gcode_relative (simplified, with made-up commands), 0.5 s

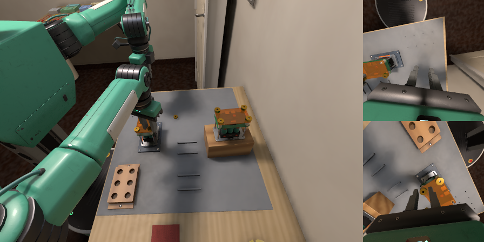R 470 59 120, 0 1 -100, -98 18 0, 27. L 385 281 170, 0 0 -100, 9 100 0, 28. Base. Camera 707 -286 592, -21 63 -75, 97 24 -7

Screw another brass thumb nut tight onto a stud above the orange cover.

T1 G91 G1 X-0.2 Y-0.2 Z0.3 A-0.1 B0.2 C-11.4 S0.0
